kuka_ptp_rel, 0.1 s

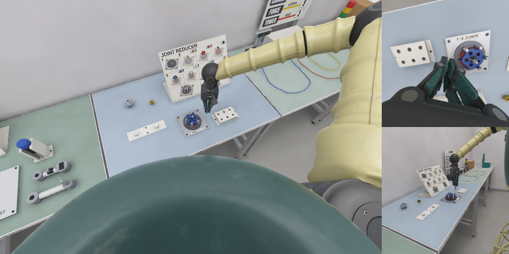R joints 99 46 52 114 83 59 -99, 640 -216 122, -1 -1 -100, 24 97 -1, 4. Torso joints 840. Base. Head -12 60. Camera 117 -14 852, 50 -10 -86, -21 -98 0

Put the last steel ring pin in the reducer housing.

PTP_REL {A1 -0.54, A2 -1.49, A3 0.12, A4 -0.44, A5 -0.23, A6 0.03, A7 2.26}
GRIP(0.0)
